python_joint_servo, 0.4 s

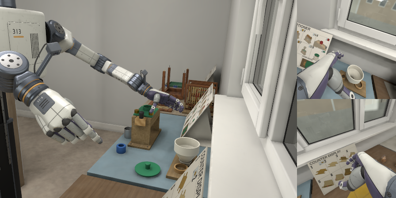R joints 75 79 -87 124 31 -51 128, 567 -311 355, 50 50 -71, 71 -70 0, 40, tips 15 9 124, 15 85 125, 6 44 74, -10 40 66, -22 39 59. L joints 32 57 -50 100 16 -29 114, 638 266 230, 46 -64 -61, -83 -56 -4, 96, tips 15 31 112, 21 -124 112, 4 -125 113, -13 -125 109, -29 -120 89. Torso joints 807. Base. Camera 818 -763 585, -25 93 -28, 96 27 5
right.servo_j([1.315, 1.376, -1.510, 2.161, 0.534, -0.891, 2.235])
right.gripper.move(0.040)
right.move_thumb(0.015, 0.009, 0.124)
right.move_index(0.015, 0.085, 0.125)
right.move_middle(0.006, 0.044, 0.074)
right.move_ring(-0.010, 0.040, 0.066)
right.move_little(-0.022, 0.039, 0.059)
left.servo_j([0.550, 0.995, -0.877, 1.739, 0.279, -0.507, 1.997])
left.gripper.move(0.096)
left.move_thumb(0.015, 0.031, 0.112)
left.move_index(0.021, -0.124, 0.112)
left.move_middle(0.004, -0.125, 0.113)
left.move_ring(-0.013, -0.125, 0.109)
left.move_little(-0.029, -0.120, 0.089)
torso.move(0.807)
base.move(0.000, 0.000, 0.000)

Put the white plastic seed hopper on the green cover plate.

right.servo_j([1.315, 1.376, -1.510, 2.161, 0.532, -0.891, 2.236])
right.move_middle(0.006, 0.043, 0.074)
right.move_little(-0.021, 0.039, 0.059)
left.servo_j([0.358, 0.559, -0.635, 1.540, -0.355, -0.727, 2.404])
left.move_middle(0.004, -0.125, 0.114)
left.move_ring(-0.013, -0.124, 0.110)
